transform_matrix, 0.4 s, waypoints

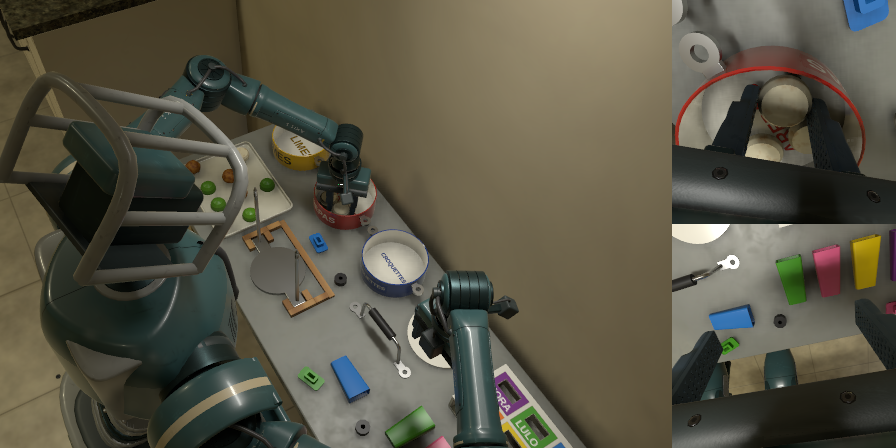R 401 -239 247, 1 0 -100, -2 -100 0, 110. L 524 241 41, 0 0 -100, -74 67 0, 41. Base. Camera -15 -524 1214, 34 50 -80, 85 -52 4
right matrix: 1.000 -0.025 0.005 0.401 -0.025 -1.000 -0.004 -0.239 0.006 0.004 -1.000 0.247; gripper: 0.110
left matrix: -0.671 -0.741 0.001 0.524 -0.741 0.671 0.005 0.241 -0.004 0.003 -1.000 0.041; gripper: 0.041
base: 0.000 0.000 0.000

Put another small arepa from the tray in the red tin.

right matrix: 1.000 -0.025 0.005 0.401 -0.025 -1.000 -0.004 -0.239 0.005 0.004 -1.000 0.247
left matrix: -0.672 -0.741 0.002 0.524 -0.741 0.672 0.004 0.240 -0.004 0.001 -1.000 0.026; gripper: 0.039
